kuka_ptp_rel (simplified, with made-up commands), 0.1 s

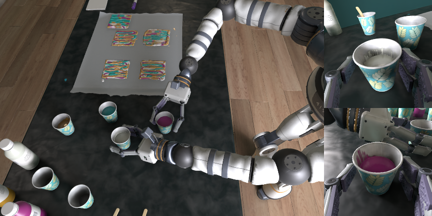R joints 111 53 74 97 -18 -6 101, 580 -115 772, 59 72 -36, 77 -64 0, 74. L joints 101 -6 92 27 -55 -6 126, 738 -94 777, 76 -59 -27, -64 -76 -14, 72. Torso joints 352. Camera 662 281 1466, -11 -55 -83, -97 25 -4

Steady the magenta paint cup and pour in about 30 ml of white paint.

L: PTP_REL {A1 0.04, A2 0.02, A3 -0.17, A4 0.06, A5 0.06, A6 0.06, A7 0.10}
